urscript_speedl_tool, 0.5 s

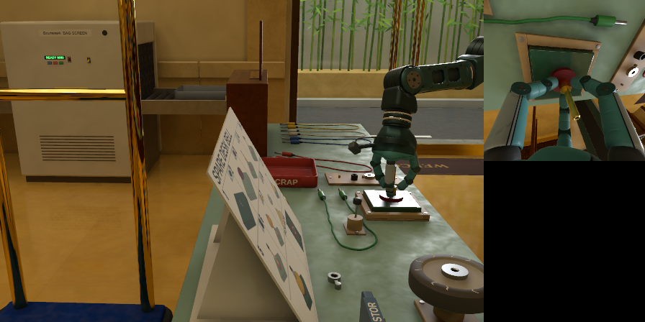R 350 384 1043, 12 96 25, 42 -28 87, 25, tips 0 -21 153, 18 10 153, -18 10 152. Base. Camera 1323, 0 29 96, 100 0 0

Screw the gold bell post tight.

speedl(in_tool([-0.003, -0.001, 0.001, 0.00, 0.21, -0.78]), a=5)
rq_move(211)
set_thumb([0.000, 0.000, 0.000])
set_index([0.000, 0.000, 0.000])
set_middle([0.000, 0.000, 0.000])
set_base([0.000, 0.000, 0.000])
